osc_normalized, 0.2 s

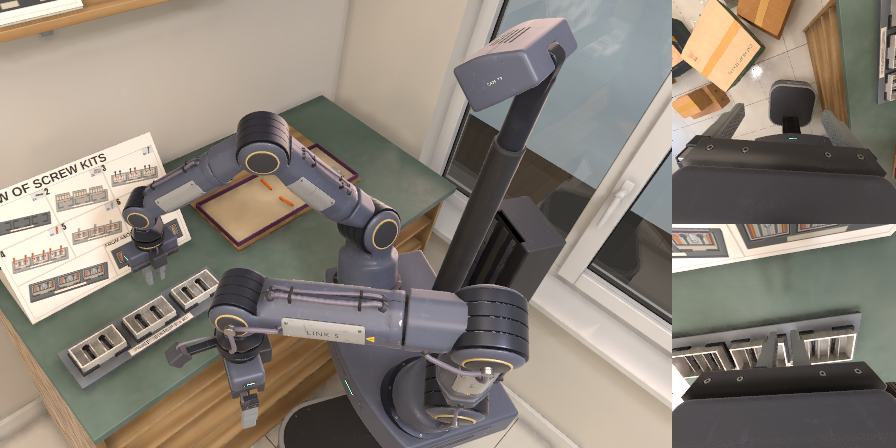R 520 -325 82, 0 0 -100, -93 -37 0, 18. L 429 118 318, 0 0 -100, 0 -100 0, 110. Base. Camera 535 535 1135, -33 -62 -71, -93 34 13

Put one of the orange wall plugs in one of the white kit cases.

[-0.232, -0.206, 0.001, 0.006, -0.009, -0.009, 0.68, 0.000, 0.000, 0.000, 0.000, 0.000, 0.000, -1.00, 0.000, 0.000, 0.000]
